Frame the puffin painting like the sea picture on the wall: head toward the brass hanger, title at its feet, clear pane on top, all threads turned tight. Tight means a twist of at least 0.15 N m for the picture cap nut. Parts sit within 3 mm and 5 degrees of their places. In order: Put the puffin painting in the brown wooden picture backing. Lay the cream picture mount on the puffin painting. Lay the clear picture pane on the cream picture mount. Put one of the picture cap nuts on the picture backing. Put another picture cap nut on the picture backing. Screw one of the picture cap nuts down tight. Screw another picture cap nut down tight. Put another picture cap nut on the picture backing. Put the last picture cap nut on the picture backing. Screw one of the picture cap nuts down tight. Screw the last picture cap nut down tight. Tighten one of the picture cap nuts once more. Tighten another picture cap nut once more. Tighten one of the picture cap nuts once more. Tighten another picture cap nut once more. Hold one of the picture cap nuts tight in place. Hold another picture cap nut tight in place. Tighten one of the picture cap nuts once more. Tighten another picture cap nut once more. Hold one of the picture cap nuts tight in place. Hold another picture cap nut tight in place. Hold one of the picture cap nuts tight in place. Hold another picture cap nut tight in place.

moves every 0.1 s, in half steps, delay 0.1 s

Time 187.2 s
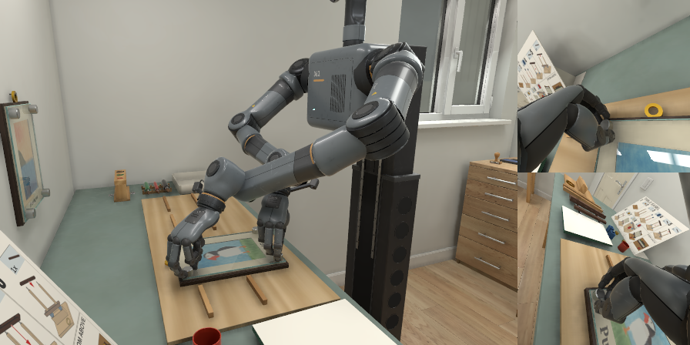C514 R514598439499600497469497405017t518530622i526572625m506555619r487542557e491534547 L464598420499600498561503579024t518475623i525433625m506434625r487458557e559520406

R500494500500498498500t499493501i500501500m500525505r500498506 L500492500500498500500t499504500i500496499m500495500r500502506
R500486500500496500500i500497500m500510502r500499505 L500486500500496500500i500499500r500501505
R500480500500494500500i500496500m500500501r500500504 L500480500500494500500t500497500r500500504
R497478505500492500500m500494500 L499476506500492500500t500498500
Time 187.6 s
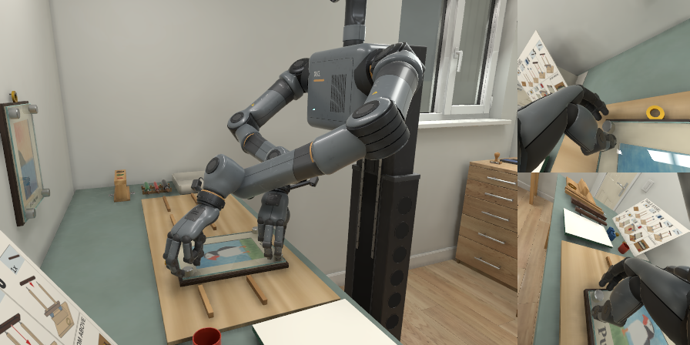C514 R515596439499600497472497404040t517520623i526575625m506578624r487540565e490534548 L464595420499600498559502580038t517481623i526427624m506427624r487460565e559520406

R488480528500492500500m500496500 L490480528500492500500
R477484556500494500500e470478555 L477484558
R468490581500492500500e468474579 L466488581500496500500
R461494594500492500500e473470594 L461492594498494500500
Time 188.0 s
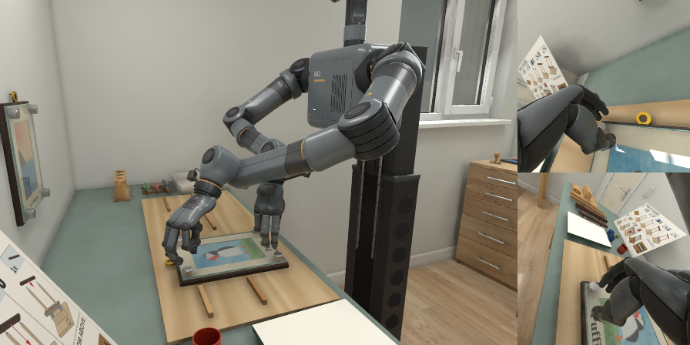C514 R511592448499600497477497403036t517520624i526573624m506573624r487540566e486530554 L461591429499600498556502583036t517480623i526426625m506427624r487460566e555521408

R460500600500492500500e481468598 L460498600498494500500
R463504596500490500500e487466595 L463504596500494500500
R468508581500492500500e495470581 L470508581
R476512564502494498500 L476510564500498502500
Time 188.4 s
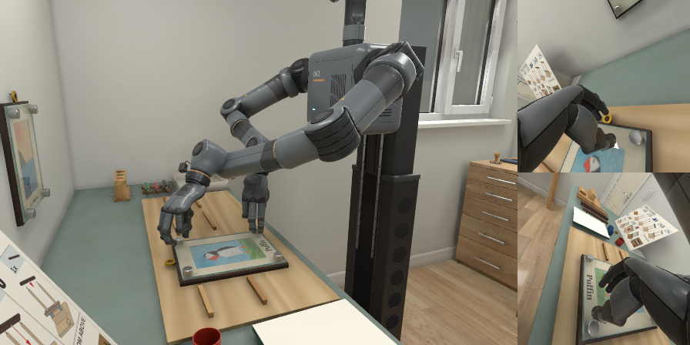C514 R503592469499600497484496401036t517520624i526573624m506573624r487540566e481523575 L452591450499600498552502586036t517480623i526426625m506427624r487460566e542525421

R484512544502496498500 L482508545500498502500
R490508527 L490506527500498500500
R495504515500498500500 L495504513
R496502507 L496502507
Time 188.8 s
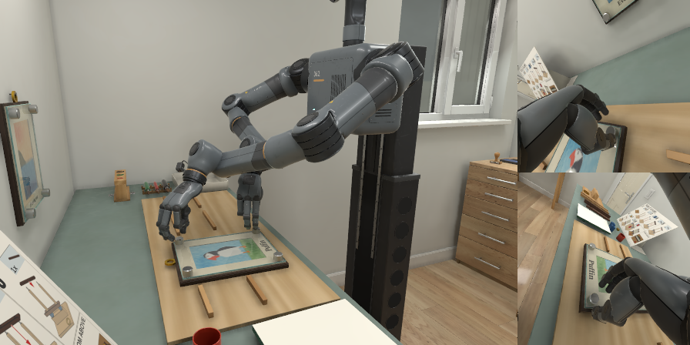C514 R500594478500600497486497401036t517520624i526573624m506573624r487540566e482519586 L449593459499600497550503586036t517480623i526426625m506427624r487460566e536527431

R497502503
hold
hold
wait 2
R509500496500498500500 L508500502e501496494
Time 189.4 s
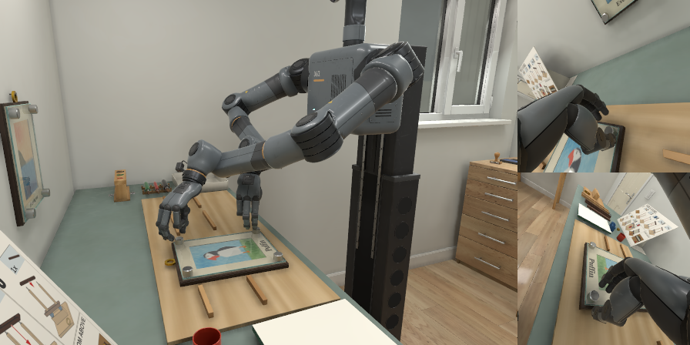C514 R499594479500600497487497401036t517520624i526573624m506573624r487540566e482519587 L448593459499600498550503586036t517480623i526426625m506427624r487460566e536527432

R516500491500496500500 L514500503e505496489
R512500492 L510500502
hold
R502498500 L502500500
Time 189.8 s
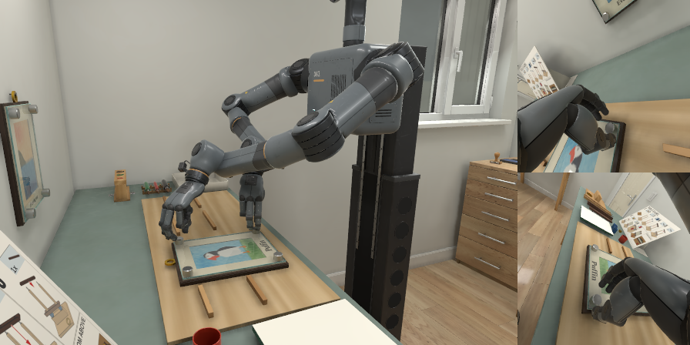C514 R501594477500600497489497401036t517520624i526573624m506573624r487540566e482519585 L450593460499600498551503586036t517480623i526426625m506427624r487460566e536527430

hold
hold
hold
hold
R500508500 L500506502
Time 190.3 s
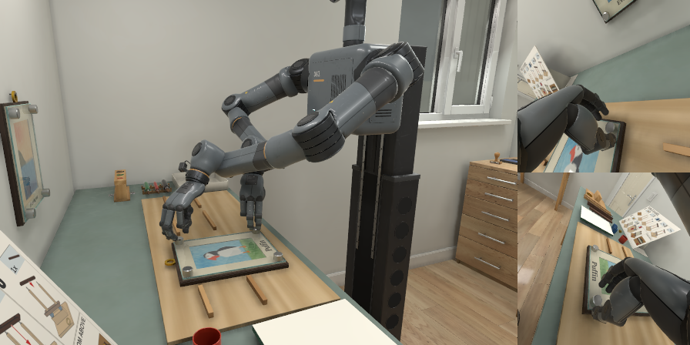C514 R502594477500600497489497401036t517520624i526573624m506573624r487540566e482519585 L450593460499600498551503586036t517480623i526426625m506427624r487460566e536527430

R500514502502500500500t500502500i500498500m500497500 L500512502502500502500t500498500i500503500m500502500
R500516502t500505500i500496500m500495500 L500516502t500496500i500505500m500505500
R502516500 L500516500500500500500
R502512498t500504500i500496500m500495500 L500510500t500496500i500505500m500505500
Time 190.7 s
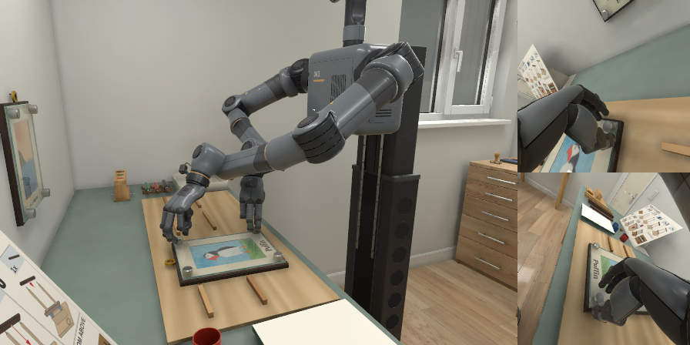C514 R501597478500600498489498401033t517522624i526572624m506571624r487540566e482521585 L450596460498600498550502586032t517478623i526429625m506429624r487460566e537528431

R500506500t500504500i500496500m500495500 L500506500t500497500i500505500m500505500
Rt500504500i500496500m500495500 Lt499497500i500505500m500505500
Rt500504500i500496500m500495500 Lt499497500i500505500m500505500
R500500500t500504500i500496500m500495500 Lt500496500i500505500m500505500
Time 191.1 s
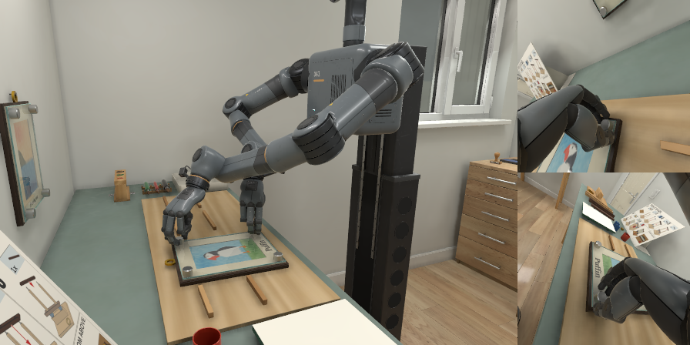C514 R502598478500600498489498401023t517526624i525567624m506566625r487540566e483522585 L450598460499600498550502586023t517474623i525434625m506435624r487460566e537528431

Rt500499500i500496500m500495500 Lt500496500i500505500m500505500
Rt500499500i500496500m500500499 Lt500499500i500500499m500499500
Rt501507498i500498499m500497498 Lt501489497i500506498m500505497r500500499
Rt502521494i499493498m500492497r500500498 L502500502t503477492i499512496m500511495r500500497
Rt503531488i499488495m500487494r500500497 Lt504468487i499517494m500516493
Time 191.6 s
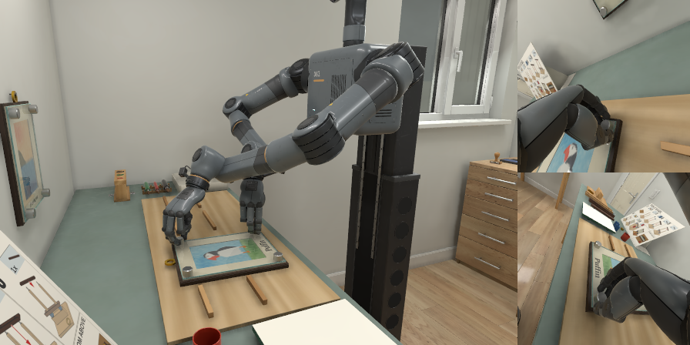C514 R501598477500600498489498401017t517528624i525563625m506561624r487540566e483522585 L450598460498600498550502586017t517471623i525438624m506438624r487460566e537528431

Rt502524492i499490497m500490496 Lm500515493r500500497
Rm500489495r500500497 Li499518493m500516492r500500497
Rr500500497 Lr500500497
Rt503524491i499489496 Lr500500497
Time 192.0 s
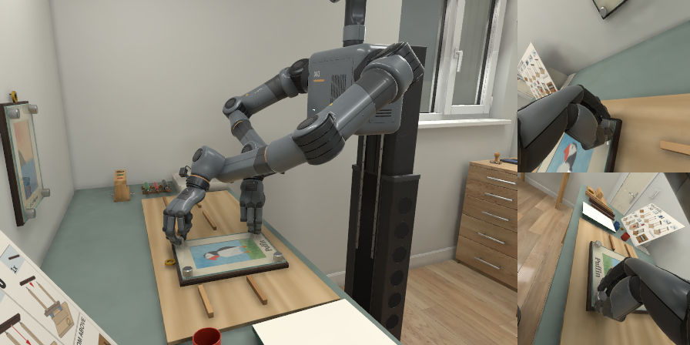C514 R501599478500600498489498401014t517531623i525562624m506560624r487540563e483522585 L450598460498600498551502586013t516469623i525439625m506439624r487460562e537528431

Rt503528489i499487495m500487494r500500497 Lr500500497
Rt503529488
Rr500501497 Lr500499498
Rt504530487i499486495m500486493 L500500500500502500500
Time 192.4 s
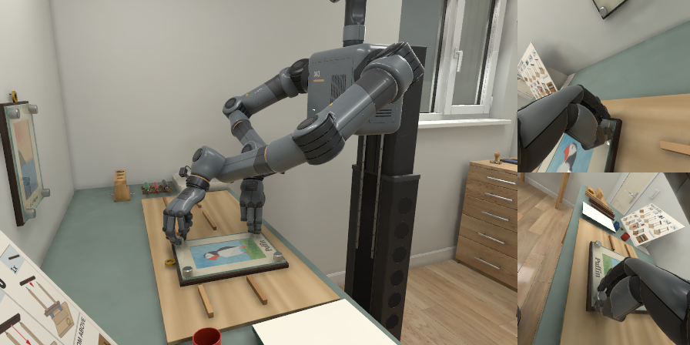C514 R501598478500600498489498401013t517531623i525562624m506560624r487540560e483522585 L450598460498600498550502586013t516469623i525439625m506439624r487460559e537528431

R500500498500510500500t504532487i499485495m500485493r500501498 L500500500500512500500
R500500498500522500500r500501499 L502500500500522500500r500499499
R500500498500528500500t504532486r500501499 L502500500500526500500
R500500498500528500500 L502502500500528500500
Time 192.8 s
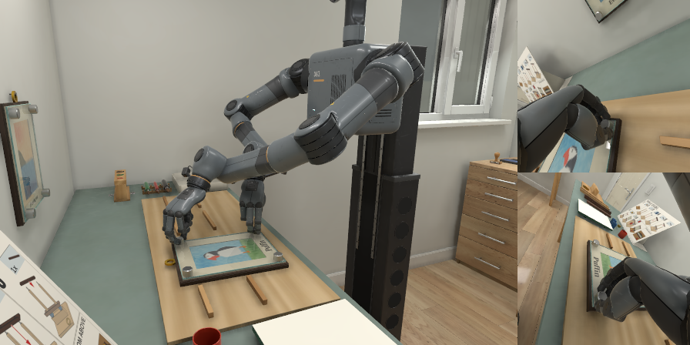C514 R502599478500600498481498402013t516531623i525562624m506560624r487542557e484525586 L450597460498600498558503582013t517469623i525439625m506439624r487458557e538528429

R500498498500528502500 L500502500500528500500
R498500498500526502500e515522497 L500502500500524500500e507486479
R498500498500516500500 L500500500500516500500
R498500500500506500500
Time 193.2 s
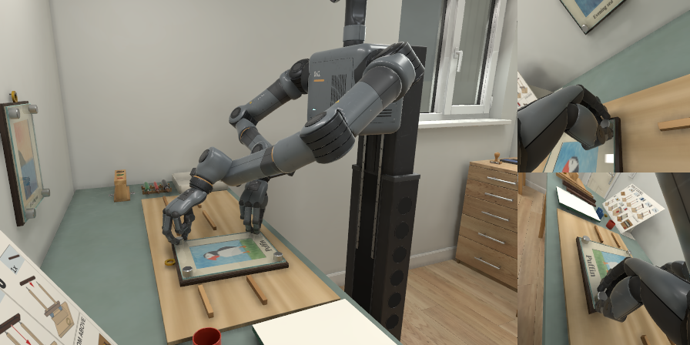C514 R502599478499600498461498408013t515531623i525561624m506560624r487542557e489531586 L450597460497600498573503568013t517469623i525439625m506439624r487458557e540526424

L500502500
hold
hold
R498500500500512500500 L500502500500510500500
R498500498500522500500t507532486r500501500 L500502500500520500500
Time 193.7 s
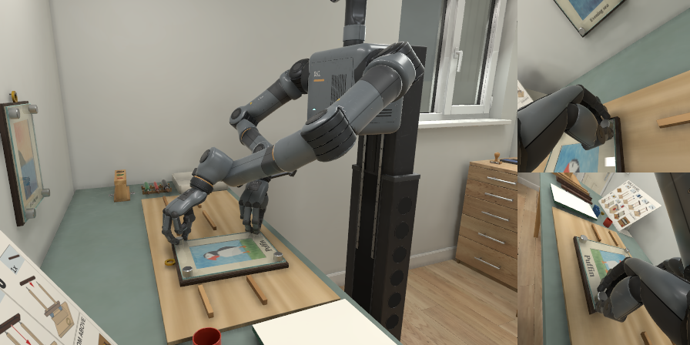C514 R502599478499600498459498409013t515531623i525561624m506560624r487542557e489531586 L450597460497600498575503566013t517469623i525439625m506440624r487458557e540525424

R498500498500526500500 L500502500500526500500
R498500498500524500500 L500502500500524498500
R498500498500514500500 L500502498500514498500
L500502500500506500500
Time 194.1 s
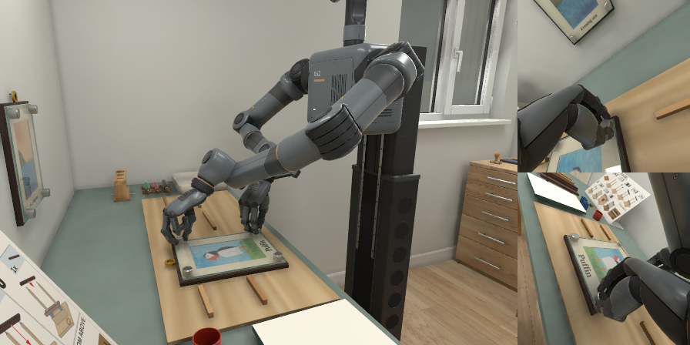C514 R502599478498600498444498417013t515531623i525561624m506560624r486543557e492536585 L450597460497600499585503553013t518469623i525439625m506440624r487458557e542523420

Lt501470487r500499499
hold
hold
R498500500500512500500 L500500500500510500500
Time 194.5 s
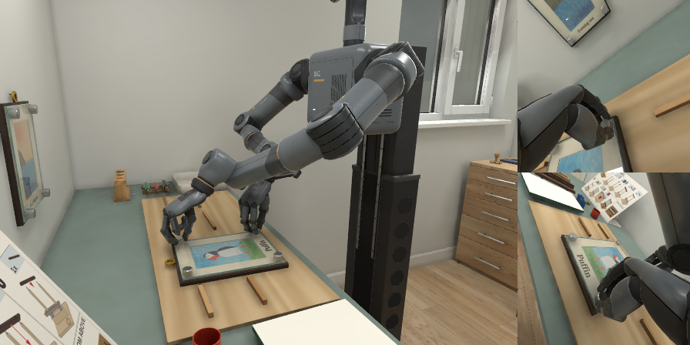C514 R502599478498600498442498418013t515531623i525561624m506560624r486543557e493537585 L450597460497600498586503551013t518469623i525439625m506440624r486457556e542523420

R498500498500522500500 L500500500500522500500
R498500498500526500500t508532486i499486494 L500500498500526500500
R498498498500524500500e511516486 L500500498500524500500
R498498498500516500500 L500500498500514500500
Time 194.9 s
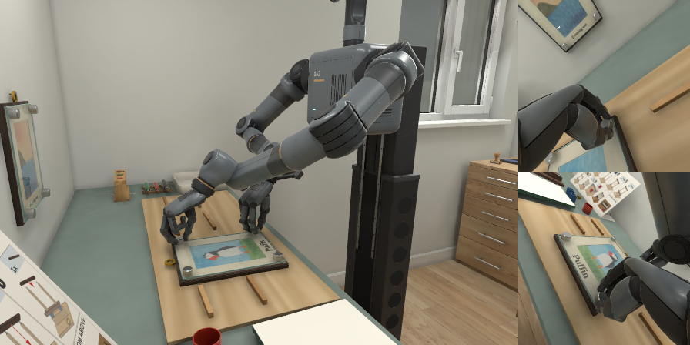C514 R502599478498600498434498425013t515531623i525561624m506560624r486543557e496540583 L451597460497600499591503542013t517469623i525439625m506439624r486457556e544522417

hold
hold
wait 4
L500502498500502500500t501471487
hold
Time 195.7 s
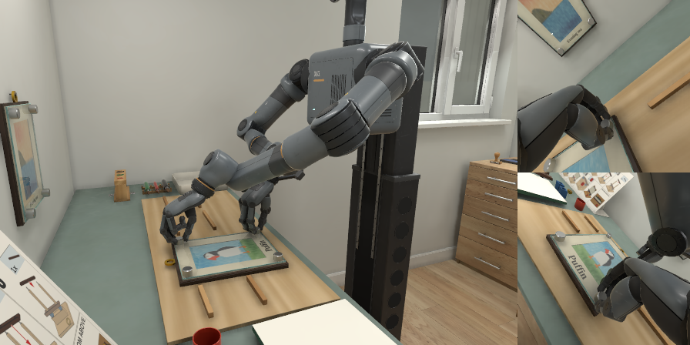C514 R502599478498600498428497431013t516531623i525562624m506560624r486543557e496541582 L451597460497600499594503534013t517469623i525439625m506440624r486457556e544521416

hold
R498500498500514500500 L500502498500514500500
R498500498500524500500 L500500498500526500500e505482485
R500498498500518500500 L500500498500518500500
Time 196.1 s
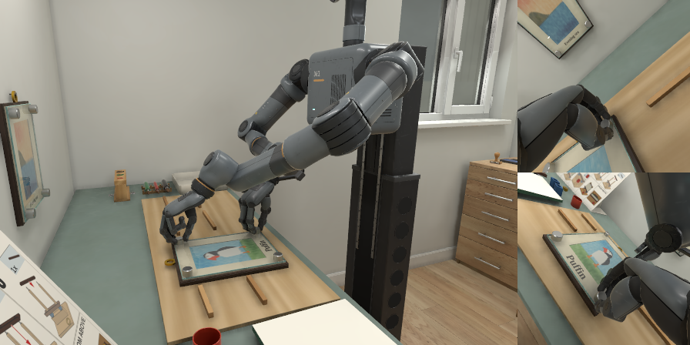C514 R502599478498600498425498434013t516531623i525562624m506559624r486543557e497542581 L451597460497600499595503530013t517469623i525439625m506440624r486457556e545520416

hold
hold
R500498500500516500500 L500502500500516498500
R498498498500526500500 L500502498500528498500
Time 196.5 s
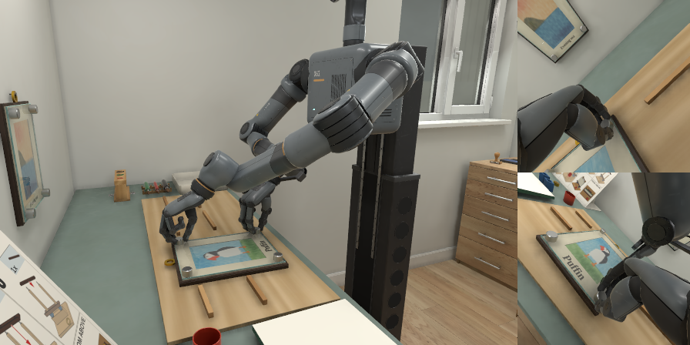C514 R502599478498600499419497441012t516531623i525562624m506559624r486543557e499544580 L451597460497600499598503521013t517469623i525439625m506440624r486457556e545519414

R498498498500518500500 L502500498502520500500
R498498498500508500500 Lt500471488m500515493
hold
L500500502
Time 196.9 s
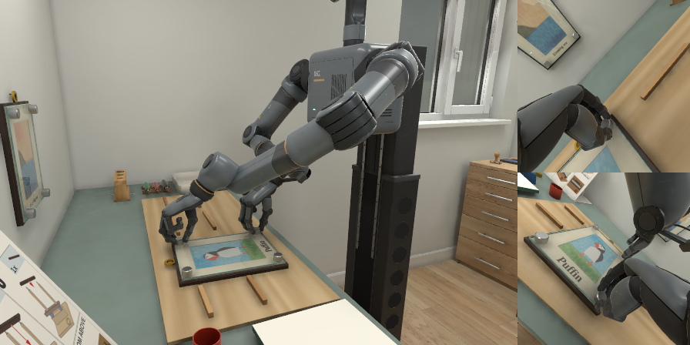C514 R502599477498600499413498451012t516531623i525563624m506559624r486543557e502547578 L451597460497600500599503510013t515468622i525438625m506440624r486457556e546517413

hold
hold
R498498500500492500500t504517495i499492498m500494497 L500500502500492500500t502485496i499510497m500507497
R498498500500484500500t500501500i500500501m500499500 L500502502500486500500t501500500i500501500m500501500
R498498500500484500500t500499500i500501500m500501500e482484508 L500502502500486500500t500501500i500499500m500499500
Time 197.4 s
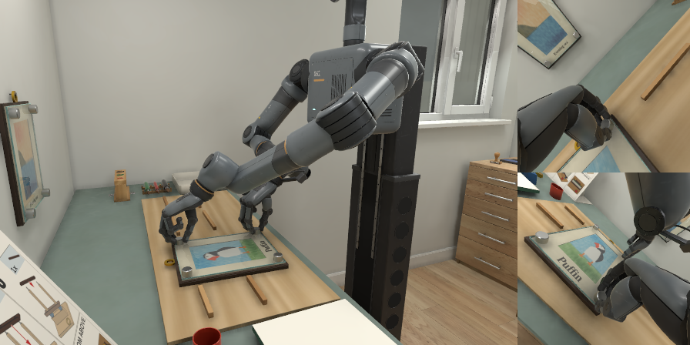C514 R502599477498600499414498449013t516531623i525563624m506558624r486543557e501546578 L451597460497600500599503513013t514469622i525438625m506440624r486457556e546517413

R500498500500486500500t500499500i500501500m500502500 L500502502500486500500t500501500i500498500m500498500
R500500500500490500500t500499499i500502499m500502499 L502502500500490500500t500501500i500498500m500498500
R500500500500494500500t500499500i500503500m500503500 L500500500500494500500t501502500i500497500m500498500
Rt500493499i501509500m500511500r500498504 L500498500t502508500i501491500m500490500r500502504
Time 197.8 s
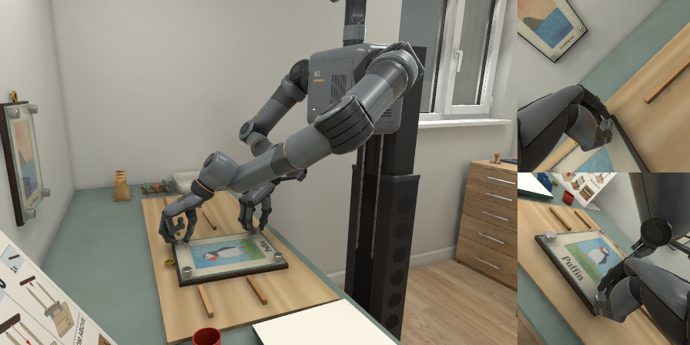C514 R501598477498600499420497440018t516528624i525565624m506560624r486543557e498544580 L451598460497600500597503522018t514471623i525436625m506438625r486457556e545519414

R502498500500498500500t501490500i501509501m500512501r500498506 L500496500t503511500i501491499m500487499r500503506
R502492500500498500500t501493500i501505500r500498507 L500490500500498500500t502507501i501494500m500491500r500502507
R500486500500496500500t500497500r500499505 L500484500500496500500t501502501i500498500m500497500r500501506
R500480500500494500500t500501500r500499504 L500480500500494500500r500500504e495486497
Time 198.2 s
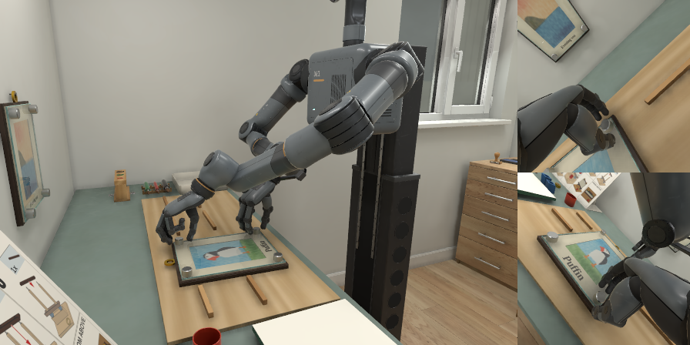C514 R502598477498600498421497439037t517520623i526574625m506572625r487541562e498543580 L451597460497600500597503524037t516481623i526427625m506426624r487460562e545519414

R502478498500490500500 L501478496500490500500m500501500r500500503
R507482479500478500500 L507482477498476500500
R514486454500466500500 L516486456500464500500
R522488435500456500500 L522490437500454500500
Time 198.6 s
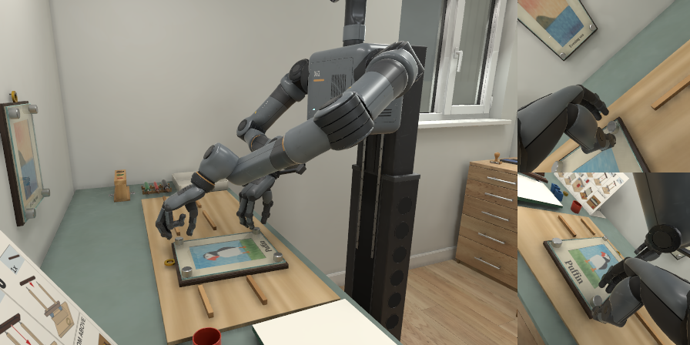C514 R502593475498600498428497431036t517520623i526573624m506573625r487540566e496541580 L451592458497600499594503534037t516480624i526426625m506427624r487460566e545517413

R526492426500448500500e467474446 L527494424500446500500e517502489
R529496424500446500500e466468439 L527496424500442500500e514502491
R528498426500446500500 L527500424500442500500e509506496
R526502426498444500500 L527504424498442500500
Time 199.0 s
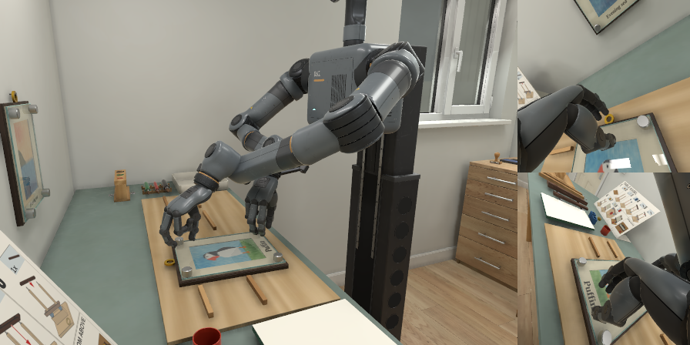C514 R508592460498600498458498409036t517520623i526573624m506573625r487540566e489536568 L457591443497600499574503568037t516480624i526426625m506427624r487460566e549518410

R526506426498446500500 L526504426498442500500
R525508434500454498500 L522508435500450500500
R520510447500462498500 L517510449500460500500
R512508464498474500500 L514510464498472500500
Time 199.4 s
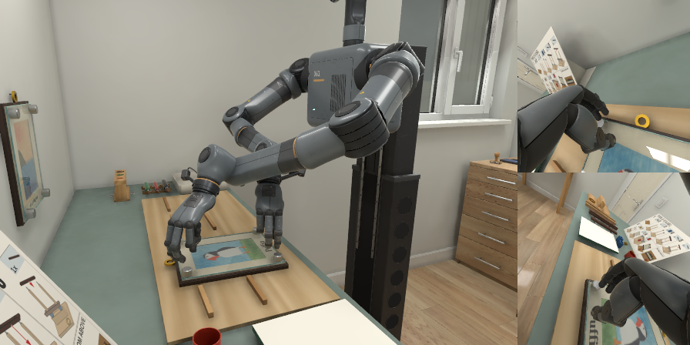C514 R513593444499600498496498400036t517520623i526573624m506573625r487540566e485528553 L462592426498600498539502592037t516480624i526426625m506427624r487460566e552521410

R507504479498484500500 L509506479498482500500
R505502489498490500500 L505502489500490500500
R503502495 L501500494500496500500
R500500498500498500500 L501500496
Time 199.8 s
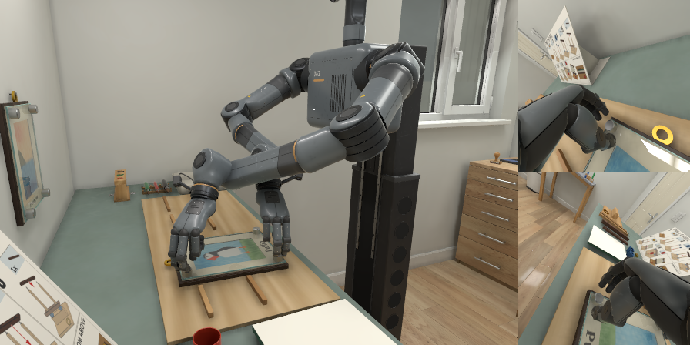C514 R515594438500600498510498401036t517520623i526573624m506573625r487540566e485525546 L464593421499600498525503597037t516480624i526426625m506427624r487460566e552522411

hold
R500500500
hold
hold
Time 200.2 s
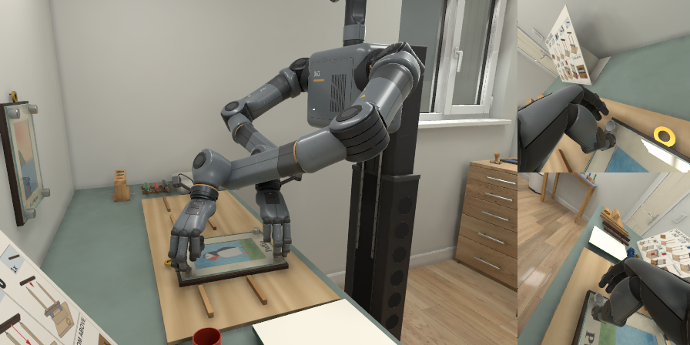C514 R515595438500600498512498401036t517520623i526573624m506573625r487540566e485525545 L464594420499600498524503597037t516480624i526426625m506427624r487460566e552522411

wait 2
R498506498 L496506499
R499512494t500502500i500498500m500497500 L494514499500498498500t500496500i500503500m500502500e490498506
R499516496t500504500i500496500m500495500 L496516499t500494500i499506500m500505500
R498516500t500504500i500496500m500495500 L498514500500500500500
